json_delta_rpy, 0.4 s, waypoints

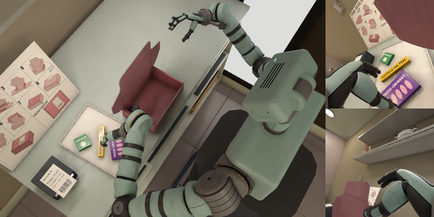R 476 -219 1088, 11 92 -38, 68 21 70, 60, tips 13 3 105, 18 76 106, 4 76 105. L 457 220 904, 0 0 -100, -68 -73 0, 74, tips 13 4 105, 18 -83 105, 3 -82 105. Base. Camera 101 462 2162, 21 -33 -92, -82 -57 2

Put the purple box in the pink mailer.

{"right": {"position": {"x": 0.1, "y": -0.1, "z": -0.1}, "thumb": {"thumb_x": 0.1, "thumb_y": 0.0, "thumb_z": 0.0}, "index": {"index_x": 0.0, "index_y": 0.2, "index_z": 0.0}, "middle": {"middle_x": 0.0, "middle_y": 0.2, "middle_z": 0.0}}, "left": {"position": {"x": 1.8, "y": -4.8, "z": -66.8}, "rotation": {"roll": 0.0, "pitch": -0.1, "yaw": 0.0}, "thumb": {"thumb_x": 0.1, "thumb_y": 0.0, "thumb_z": 0.0}, "middle": {"middle_x": 0.0, "middle_y": -0.2, "middle_z": 0.0}}, "base": {"forward": 0.0, "left": 0.1, "turn_left": 0.0}}
